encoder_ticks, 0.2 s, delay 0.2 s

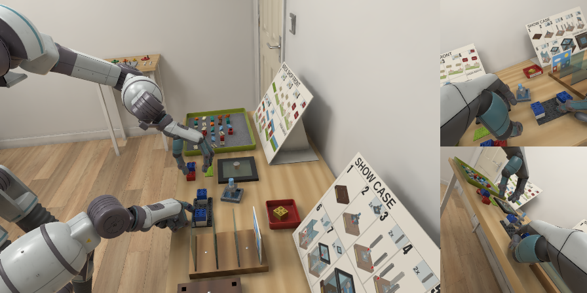R joints 26 37 -32 120 31 -49 -1, 581 -87 -1, 26 11 -96, 69 67 26, 0, tips 45 95 117, 40 136 149, 7 50 80. L joints 57 51 -60 127 20 -72 81, 609 116 93, 11 -24 -96, -99 -12 -8, 43, tips 21 -26 154, 30 -90 155, 6 -90 155. Torso joints 503. Camera 809 -729 690, -11 85 -52, 99 8 -8
2342,2471,1689,3410,2401,1489,2032,0,45,95,117,40,136,149,7,50,80,2694,2629,1361,3493,2275,1229,2970,43,21,-26,154,30,-90,155,6,-90,155,503

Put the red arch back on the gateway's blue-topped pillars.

2359,2463,1673,3398,2390,1443,2032,0,45,96,117,40,120,154,7,50,80,2645,2785,1398,3535,2324,1360,2978,43,22,-26,154,30,-90,155,6,-89,155,503
